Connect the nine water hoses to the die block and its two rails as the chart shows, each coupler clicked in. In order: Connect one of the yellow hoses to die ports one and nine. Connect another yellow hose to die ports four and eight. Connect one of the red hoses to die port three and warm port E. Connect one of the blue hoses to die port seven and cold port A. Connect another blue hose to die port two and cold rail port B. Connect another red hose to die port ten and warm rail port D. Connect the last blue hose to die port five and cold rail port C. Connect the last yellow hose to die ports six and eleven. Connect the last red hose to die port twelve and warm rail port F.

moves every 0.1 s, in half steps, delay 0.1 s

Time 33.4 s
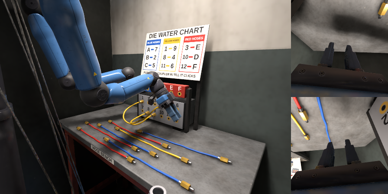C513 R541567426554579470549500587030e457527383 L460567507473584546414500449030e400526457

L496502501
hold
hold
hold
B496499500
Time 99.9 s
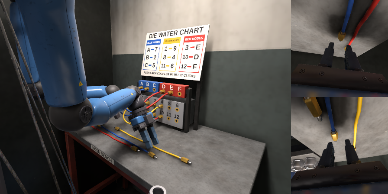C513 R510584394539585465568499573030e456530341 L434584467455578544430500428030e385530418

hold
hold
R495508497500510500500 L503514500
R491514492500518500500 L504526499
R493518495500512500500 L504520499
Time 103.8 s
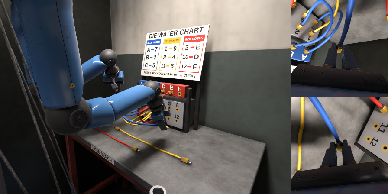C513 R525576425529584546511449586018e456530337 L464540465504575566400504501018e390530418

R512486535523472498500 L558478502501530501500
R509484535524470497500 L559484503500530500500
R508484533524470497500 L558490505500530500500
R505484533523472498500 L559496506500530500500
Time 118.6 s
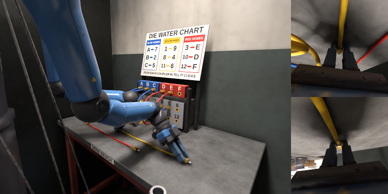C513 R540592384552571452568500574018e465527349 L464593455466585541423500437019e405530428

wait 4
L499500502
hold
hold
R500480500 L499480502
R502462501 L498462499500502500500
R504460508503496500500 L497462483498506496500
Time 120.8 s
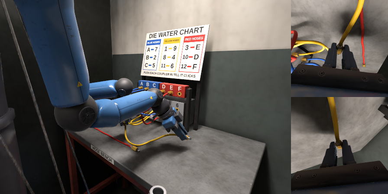C513 R546581410561578514524465591018e460530340 L476577436492588547405508470018e403530428

R494498552523472499500 L529488481500518500500
R492498551524470501500 L526486482502516501500
R489498549524470501500 L525486483502516501500
R484498548524470501500 L523486485500516503500
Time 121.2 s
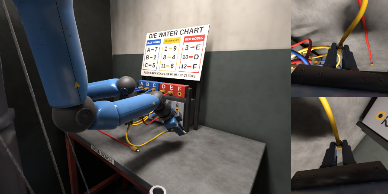C513 R545580423554572544502448585018e459530338 L482574432498587549401507484018e408530426

R482496549524470501500 L518486486500516503500
R483496547523470502500 L515486486503518502500
R480496547523470502500 L515484486503518502500
R477496545524470501500 L512484487502518501500
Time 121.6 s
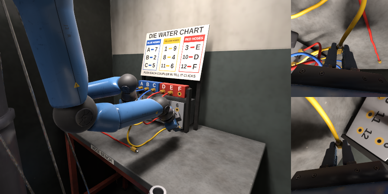C513 R541580432542564564486435575018e460530339 L486571429503586550400505496018e410530426

R472496544524470501500 L508484489500518503500
R469496542523470502500 L506484489502518504500
R469496542523470502500 L507484488503518502500
R465498544523470502500 L506482489503520502500
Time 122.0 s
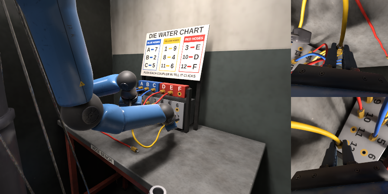C513 R536579442526551582472423557018e464529341 L488568426508586551401503510018e410530425

R464498543522472501500 L506480489504522505500
R469502539516478502500 L506480489504524505500
R478506536510484503500 L507480490504522505500
R491502526506490502500 L506486492502518504500
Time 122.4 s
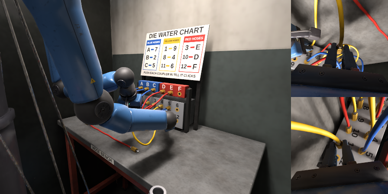C513 R529579451508538592463415538018e469527347 L490564424514585551404500527018e410530425

R505500514 L505490494503512502500
L502496497502506501500
L501498498
hold
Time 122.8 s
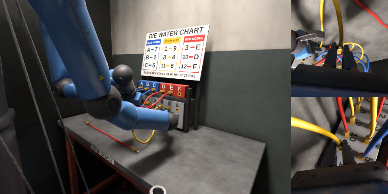C513 R528580455503535594463414534018e473526350 L491561422517584551407497536018e410530425

R500498500
R502498501
R510500507
R518500513
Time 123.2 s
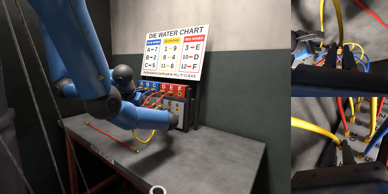C513 R529580455503535594462414534018e474525351 L491561422517584551407497536018e410530425

R518500516
R514500515
R512498514
R512498511
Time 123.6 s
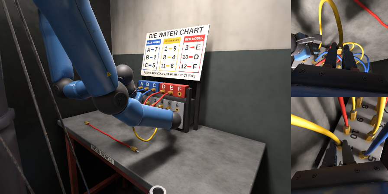C513 R532580458503535594463414534018e478523354 L491561422517584551407497536018e410530425

R508498509
hold
hold
hold
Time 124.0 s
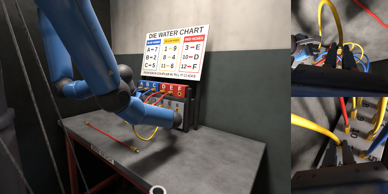C513 R533580459503535593463414534018e479523356 L491561422517584551407497536018e410530425

R512498511
R517498517
R522498524
R525498526
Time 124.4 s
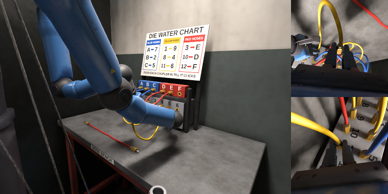C513 R533580460501535594463413533018e481521357 L490561422517584551407497536018e410530425

R522498524
hold
hold
hold
R512498511
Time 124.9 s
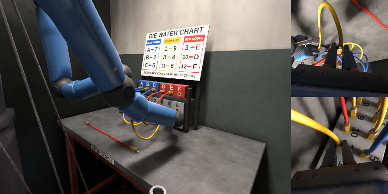C513 R534580460501536593463413533018e483520359 L490561421517584551407497536018e410530425

R502498501
R497498498
R495498496
R495498496
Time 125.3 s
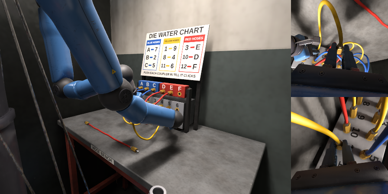C513 R534580460502536593463414534018e480522357 L491561423517584551407497536018e410530425

hold
hold
hold
R496498495500500500512
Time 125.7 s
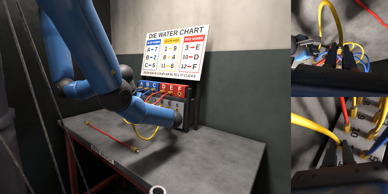C513 R534580460503535593463414534018e480522357 L491561423517584551407497536018e410530425

hold
hold
hold
hold
hold
